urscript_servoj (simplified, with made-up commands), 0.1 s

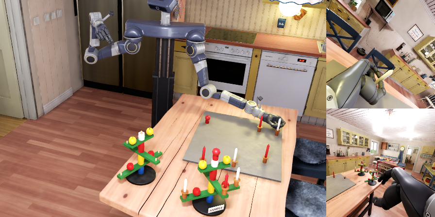R joints 89 76 -19 112 112 -91 33, 339 -302 473, 35 58 -74, 91 0 42, 46, tips 15 16 125, 23 77 126, 6 78 126, -10 40 66, -21 39 59. L joints 47 34 17 49 76 -14 -2, 523 722 72, 97 14 -17, 15 -99 4, 1, tips 17 -34 106, 19 -57 107, 6 -44 67, -10 -41 60, -22 -40 55. Torso joints 692. Base. Camera 2279 104 1063, -89 -4 -46, -6 100 4
right: servoj([1.5462, 1.3212, -0.3252, 1.9462, 1.9520, -1.5808, 0.5690])
right: rq_move(133)
right: set_thumb([0.015, 0.016, 0.125])
right: set_index([0.023, 0.077, 0.126])
right: set_middle([0.006, 0.078, 0.126])
right: set_ring([-0.010, 0.040, 0.066])
right: set_little([-0.021, 0.039, 0.059])
left: servoj([0.8216, 0.5958, 0.3034, 0.8474, 1.3248, -0.2478, -0.0392])
left: rq_move(252)
left: set_thumb([0.017, -0.034, 0.106])
left: set_index([0.019, -0.057, 0.107])
left: set_middle([0.006, -0.044, 0.067])
left: set_ring([-0.010, -0.041, 0.060])
left: set_little([-0.022, -0.040, 0.055])
set_torso([0.692])
set_base([0.000, 0.000, 0.0000])

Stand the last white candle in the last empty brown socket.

right: rq_move(132)
right: set_middle([0.006, 0.077, 0.126])
right: set_ring([-0.010, 0.041, 0.065])
right: set_little([-0.021, 0.040, 0.059])
left: servoj([0.8240, 0.5995, 0.3061, 0.8314, 1.3615, -0.2485, -0.0827])
left: rq_move(255)
left: set_thumb([0.018, -0.037, 0.105])
left: set_index([0.019, -0.055, 0.106])
left: set_middle([0.006, -0.044, 0.066])
left: set_ring([-0.010, -0.042, 0.059])
left: set_little([-0.022, -0.041, 0.054])
